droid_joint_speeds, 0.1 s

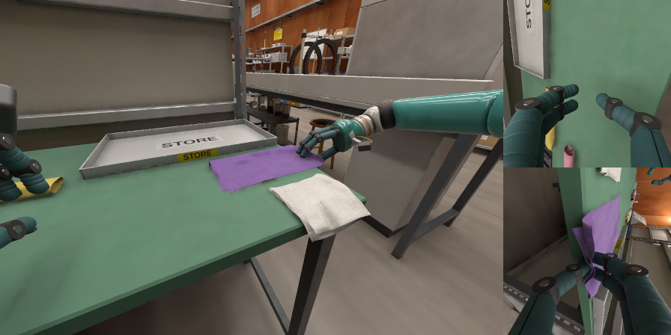R joints 41 55 -26 45 131 -83 -107, 524 -362 5, 24 87 -42, 1 43 90, 0, tips 0 -4 147, 12 11 148, -12 10 148. L joints 86 57 -84 138 -138 84 -72, 417 109 87, 61 -6 -79, -79 -6 -61, 22, tips 0 20 145, 12 -19 146, -12 -19 146. Torso joints 483. Base. Head -26 29. Camera 190 -39 206, 79 -38 -48, -44 -90 0

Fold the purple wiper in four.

[0.00, 0.01, 0.01, 0.02, 0.00, 0.00, 0.02, 1.00, 0.000, 0.000, 0.000, 0.000, 0.000, 0.000, 0.000, 0.000, 0.000, 0.00, 0.00, 0.00, 0.00, 0.00, 0.00, 0.00, 0.82, 0.000, 0.000, 0.000, 0.000, 0.000, 0.000, 0.000, 0.000, 0.000, 0.000, 0.000, 0.000, 0.00, 0.00, 0.00]
